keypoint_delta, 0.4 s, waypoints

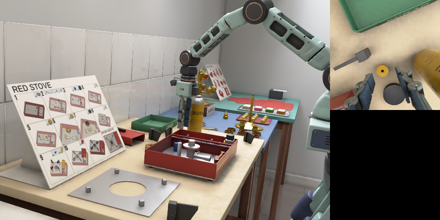R 110 350 1514, -1 100 -1, 49 1 87, 44. Base. Camera 1236, 2 19 98, 100 -8 0

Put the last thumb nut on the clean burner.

R496537496498500496499500506 B500500500
